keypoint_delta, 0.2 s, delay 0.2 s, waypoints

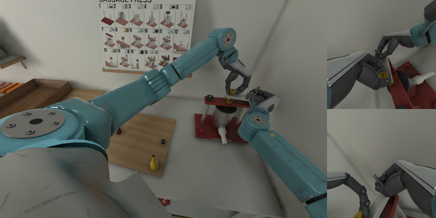R 380 316 450, 3 16 99, 99 -13 -1, 0, tips 15 38 123, 22 46 124, 5 46 122. L 295 319 465, -1 100 0, -100 -1 -1, 21, tips 18 -29 124, 24 -64 125, 6 -66 125. Base. Head 47 42. Camera 553, 0 67 74, 100 0 0

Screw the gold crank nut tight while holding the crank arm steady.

R500500501499501499499501499t502515494i498487493m500500500 L500500501497499498506499503t499501500i499498500m500499500 B501500500
